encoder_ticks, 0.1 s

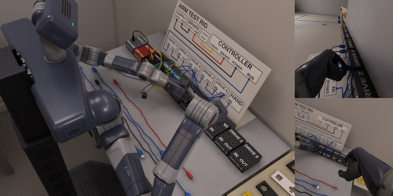R joints 89 81 -46 108 100 -93 25, 384 -339 313, 0 34 -94, 100 1 0, 15, tips 15 26 124, 15 68 125, 7 43 74, -10 41 66, -22 39 60. L joints 29 47 -85 90 29 -29 -34, 554 -66 62, 75 -12 -65, -1 98 -19, 1, tips 10 -38 122, 15 -61 127, 7 -45 63, -10 -43 56, -22 -42 50. Torso joints 537. Base. Camera -115 -774 1117, 35 57 -74, 85 -53 0
3063,2967,1519,3275,3182,989,2335,15,15,26,124,15,68,125,7,43,74,-10,41,66,-22,39,60,2378,2586,1077,3077,2375,1717,1664,1,10,-38,122,15,-61,127,7,-45,63,-10,-43,56,-22,-42,50,537,0,0,2048

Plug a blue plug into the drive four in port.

3062,2968,1520,3274,3182,989,2335,15,15,25,124,15,68,125,7,43,74,-10,41,65,-21,39,60,2323,2623,1098,3075,2362,1620,1679,1,10,-36,122,15,-63,127,7,-45,63,-10,-43,56,-22,-42,50,536,0,0,2048
